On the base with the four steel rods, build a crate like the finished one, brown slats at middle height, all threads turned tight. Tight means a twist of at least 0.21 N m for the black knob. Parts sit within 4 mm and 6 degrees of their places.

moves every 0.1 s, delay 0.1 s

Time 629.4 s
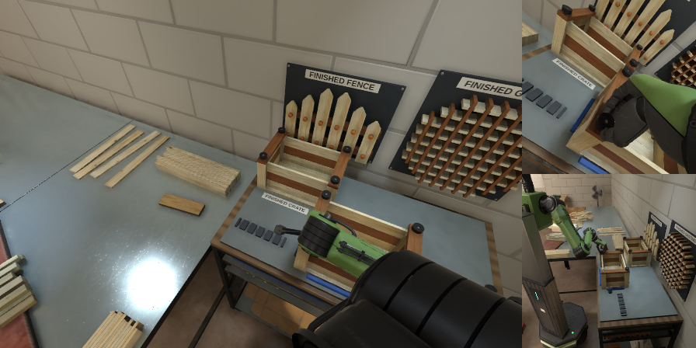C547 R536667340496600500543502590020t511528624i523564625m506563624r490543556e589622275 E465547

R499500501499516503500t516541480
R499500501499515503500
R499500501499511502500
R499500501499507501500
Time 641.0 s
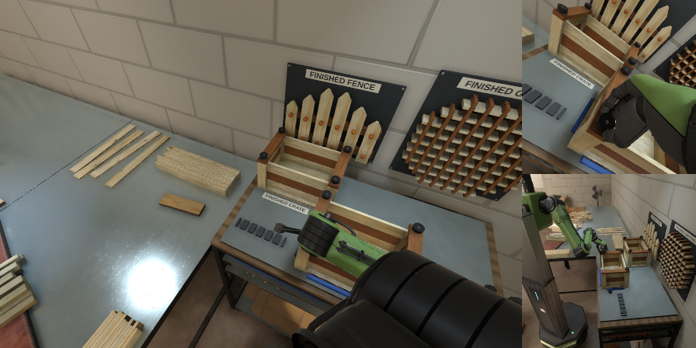C547 R537667340497600500543501590020t509528623i524565625m506561624r490543556e590621275 E465547

Rm499484492
Rm499487493
Rt512529489i498484494m499491495
Rt504511498i500494499m500497499
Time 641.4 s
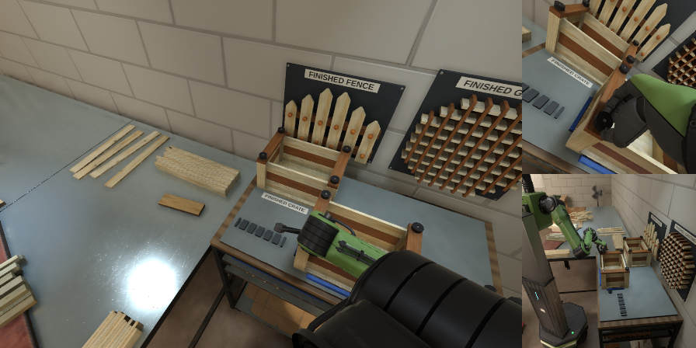C547 R537667340497600500543502590019t511528624i522565625m506559624r490543555e589622275 E465547

Rt500499500i500501500m501500500
Rt500498500i500502500m501502500
R496500501500500501500t501497500i500503500m500503500
Rt501497500i500504500m500503500
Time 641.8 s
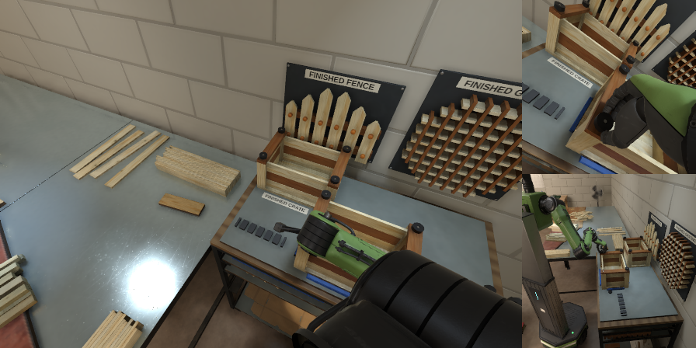C547 R537667340497600500543502590024t510525624i523567625m506562624r490543555e589622275 E465547

Rt503489500i500512500m500514500r500498504
R499499500t503490500m500518500r500499505
Rt503493500i501506500m500516500r500500506
Rt502499500m500505500r500499506
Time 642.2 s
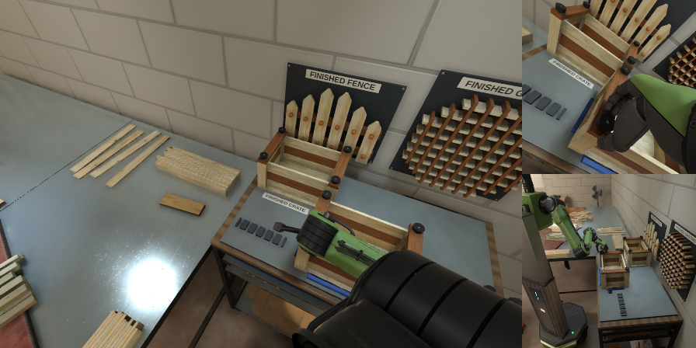C547 R536667340496600500543502590047t513516624i523578625m506578625r490542560e589622275 E465547

Rm500498500
Rr500499504
hold
Rm500500501
hold
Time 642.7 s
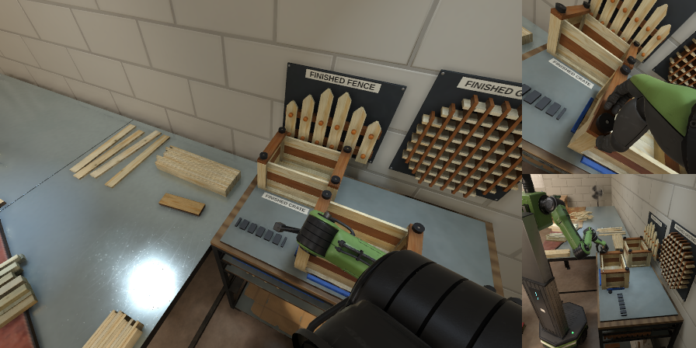C547 R536667340496600500543502590048t514516624i524578625m506579625r490541566e589622275 E465547

hold
R500496500500500500500
R500492500501500499500
R499489500
R499488499501501499500
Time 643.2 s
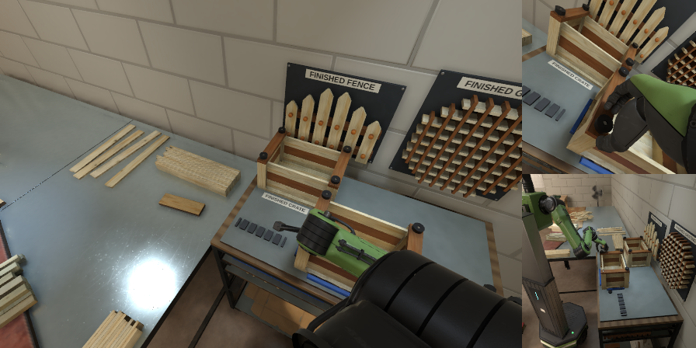C547 R536664340497600501543500590048t514516624i524578625m506579625r490541566e589621276 E465547

R500483494501500498500
R501482487500499497500
R502493473497496498500
R502507461494493500500
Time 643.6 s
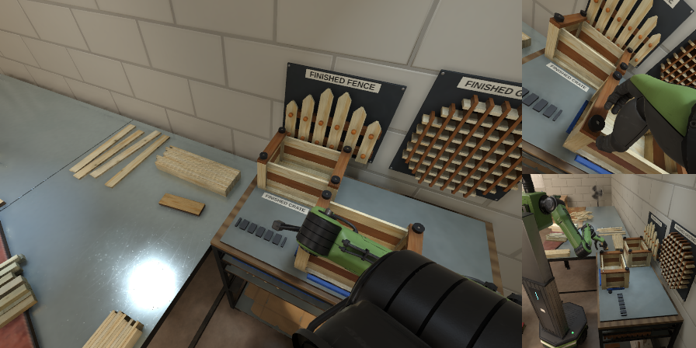C547 R537658334500600500541500591048t514516624i524578625m506579625r490541566e592619275 E465547

R499517456492490503500
R494523458492489506500
R493531465493491508500
R494539472493495508500
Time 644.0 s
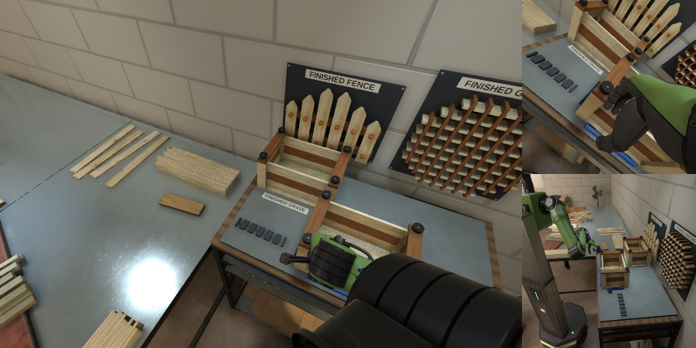C547 R535666318495599491529511595048t514516624i524578625m506579625r490541566e596616265 E465547

R498540476494498507500
R502534479495500506500
R504525483496501504500
R503516487497501502500
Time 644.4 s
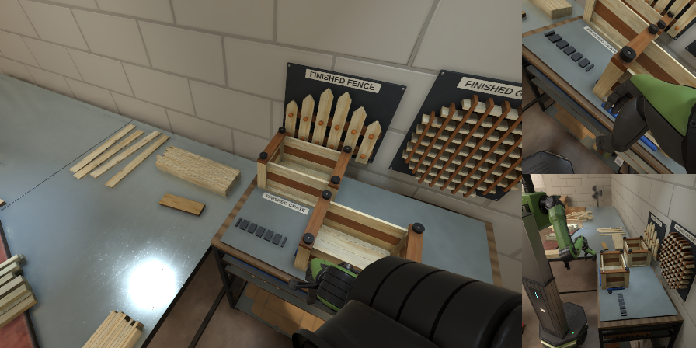C547 R535682307485597482525522594048t514516624i524578625m506579625r490541566e596616250 E465547

R501508493
hold
R500500500
hold
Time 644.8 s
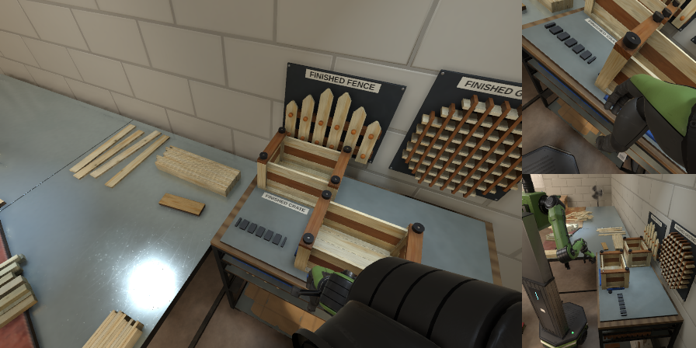C547 R536684306485597480525523594048t514516624i524578625m506579625r490541566e596616248 E465547

hold
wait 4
B500500496
B500500484
B500500466
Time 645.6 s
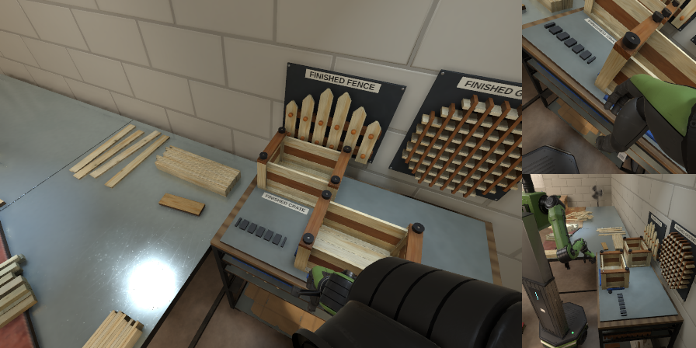C547 R536684306485597480525523594048t514516624i524578625m506579625r490541566e596616247 E465547

R501500499 B500500450
R502500499 B500500439
B500500434
B500500434
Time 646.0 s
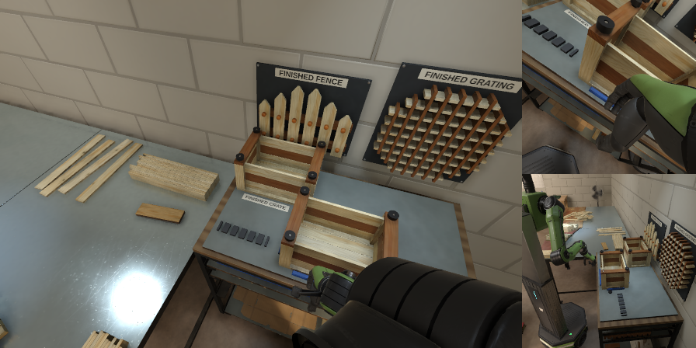C547 R536684305485597480525523594048t514516624i524578625m506579625r490541566e597616246 E465547

B500500440
B500500452
B500500467
B500500484
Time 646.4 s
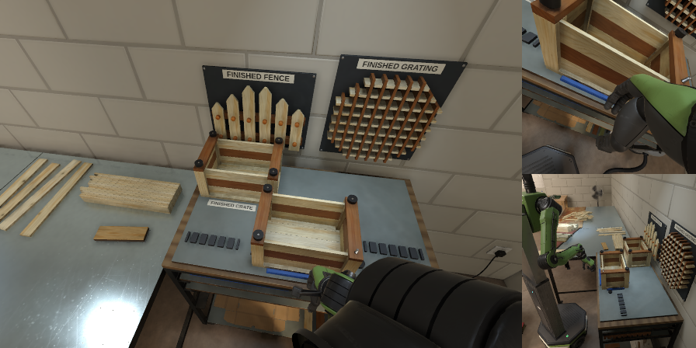C547 R536684306485597480525523594048t514516624i524578625m506579625r490541566e596616248 E465547

R499499501
hold
hold
hold
